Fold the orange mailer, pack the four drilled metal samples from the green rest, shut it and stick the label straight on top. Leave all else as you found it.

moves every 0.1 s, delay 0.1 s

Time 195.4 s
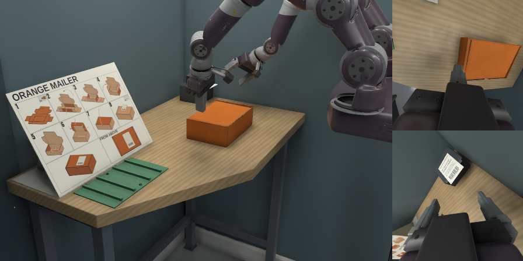C523 R539614663437568538577549541094e602514619 L507613561501596529550474582000e553510522

R493496517481521526500
R495497514482518523500
R496497511484514520500
R497497509487511517500
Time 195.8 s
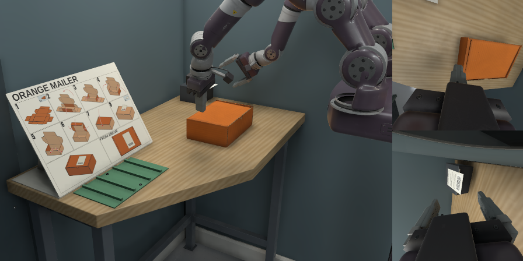C523 R535613671426553542556582495094e602520624 L507613561501596529550474582000e553510522

R499497506490508513500
R499497504493505509500
R500498502496503505500
R501499500499501502500
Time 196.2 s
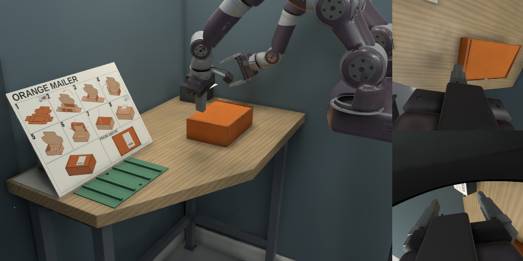C523 R534613674423546544540589478094e602524627 L507613561501596529550474582000e553510522

hold
hold
R499501500501500501468
R494512503504500506500
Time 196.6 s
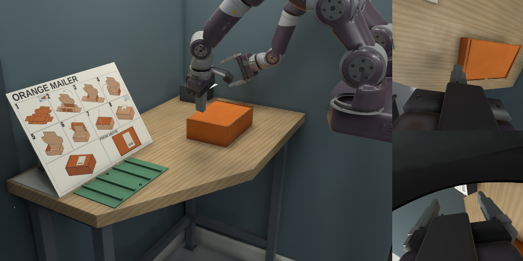C523 R534613674422545544539589478089e602524627 L507613561501596529550474582000e553510522

R488524507507500512460
R486531509509500515468
R487529508509500515500
R493518503506500510500
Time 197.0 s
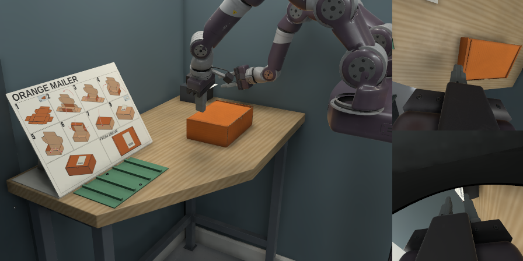C523 R529623677416528547525596486030e598540630 L507613562501596529550474583000e553510522

R499506499
hold
hold
R492499504
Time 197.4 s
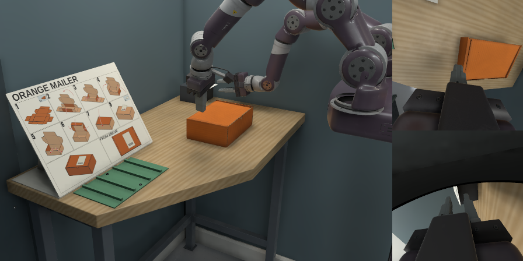C523 R527626677415521548519598490030e596550631 L507613561501596529550474582000e553510522

R483500509
R479501510
R481500509
R489499505
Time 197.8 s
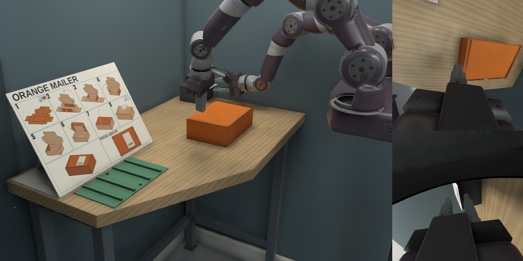C523 R520627681415521548518598490030e595553631 L507613562501596529550474583000e553510522

hold
hold
R501498500500500500470
hold
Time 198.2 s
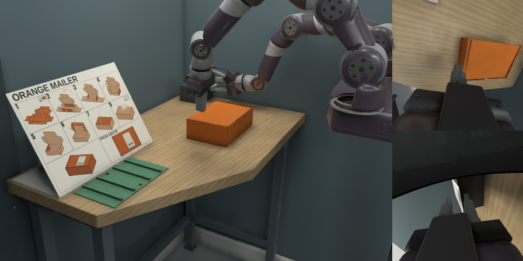C523 R519627682415521548518598490030e594554631 L507613561501596529550474582000e553510522

hold
R501499499
hold
hold
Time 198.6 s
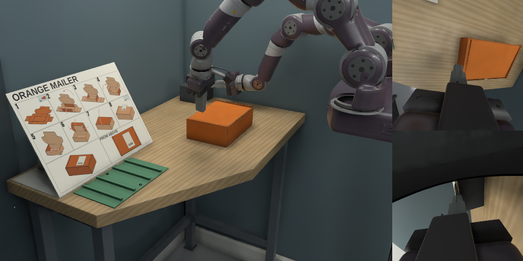C523 R518627682415521548518598490000e594554631 L507613561501596529550474583000e553510522

hold
hold
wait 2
R501495499
R502489499
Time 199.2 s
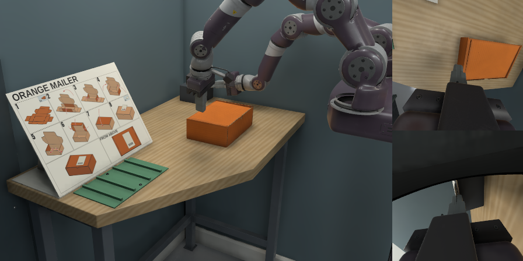C523 R518627682415521548518598490000e594554631 L507613561501596529550474582000e553510522

R506474496
R511460493
R512454491
R511459489
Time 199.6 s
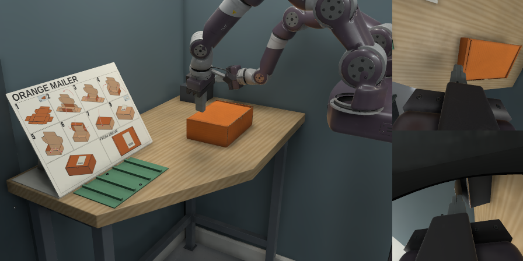C523 R521617681415521548519598490000e596544630 L507613562501596529550474582000e553510522

R509471482500499501500
R507483473
R506493462
R505499453
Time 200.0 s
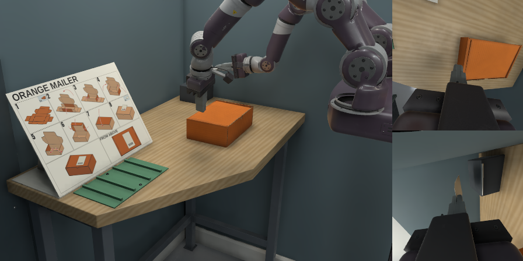C523 R525605673415521548518598490000e598531626 L507613561501596529550474583000e553510522

R506502449
R506502448
R506502448500499500500
R506503448
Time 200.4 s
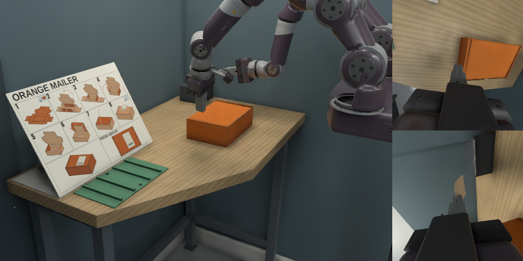C523 R527605654415521548518598490000e594527615 L507613561501596529550474583000e553510522

R506503448
R506502449
R507502448
R507502448
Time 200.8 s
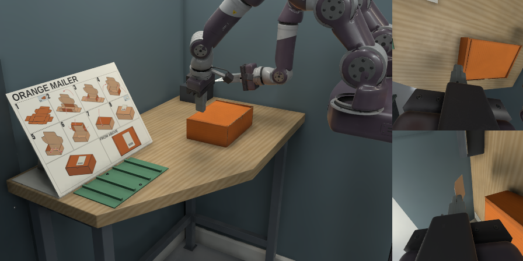C523 R530607633414521547519598490000e589526602 L507613561501596529550474583000e552510522

R506502448500499501500
R507503448
R507503449
R507503453
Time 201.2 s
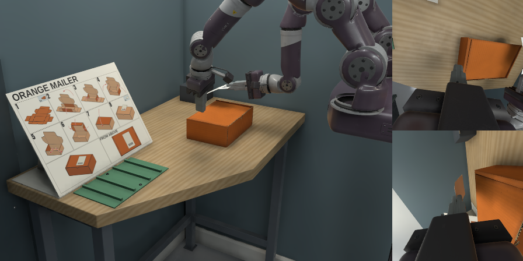C523 R533608611414521546518598490000e587527583 L507613561501596529550474582000e552510522

R504501470
R502500489
hold
hold
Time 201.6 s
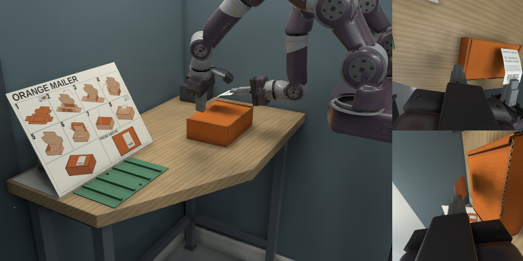C523 R534609598414521547518598490000e587528571 L507613561501596530550474582000e552510522

R501499500
hold
R502504499 L504500511
R503515500 L509503531
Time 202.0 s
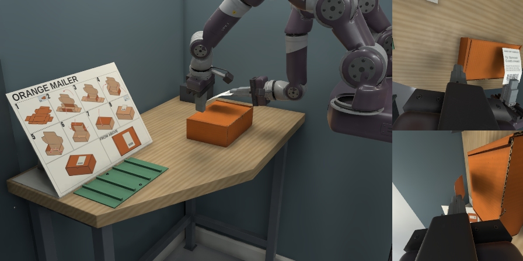C523 R534609598414521546518598490000e587528571 L507613561501596529550474582000e552510522

R503521501e489522500 L513505546e502507514
R503519501 L514505551500499500500e506512529
R504516499 L515504552e506513530
R506516497 L515504551500499501500
